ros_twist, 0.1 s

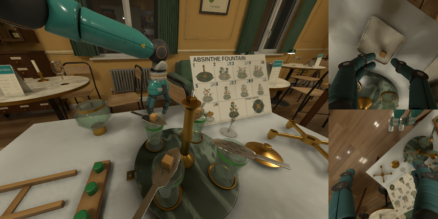R 350 -266 459, 0 0 -100, 0 100 0, 126, tips 0 -75 146, 12 74 147, -12 74 147. L 548 229 50, 0 0 -100, 89 -45 0, 34, tips 0 26 146, 12 -25 147, -12 -25 147. Base. Head 25 30. Camera 189 38 300, 79 37 -50, 42 -91 0

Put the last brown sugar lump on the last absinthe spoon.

right_twist: {linear: {x: 0.000, y: 0.000, z: 0.000}, angular: {x: 0.00, y: 0.00, z: 0.00}}
right_gripper: {position: 0.126}
right_thumb: {thumb_x: 0.000, thumb_y: 0.000, thumb_z: 0.000}
right_index: {index_x: 0.000, index_y: 0.000, index_z: 0.000}
right_middle: {middle_x: 0.000, middle_y: 0.000, middle_z: 0.000}
left_twist: {linear: {x: 0.002, y: -0.001, z: -0.062}, angular: {x: 0.00, y: 0.00, z: 0.00}}
left_gripper: {position: 0.023}
left_thumb: {thumb_x: 0.000, thumb_y: 0.000, thumb_z: 0.000}
left_index: {index_x: 0.000, index_y: 0.000, index_z: 0.000}
left_middle: {middle_x: 0.000, middle_y: 0.000, middle_z: 0.000}
cmd_vel: {linear: {x: 0.000, y: 0.000}, angular: {z: 0.00}}
head: {pan: 0.00, tilt: 0.00}
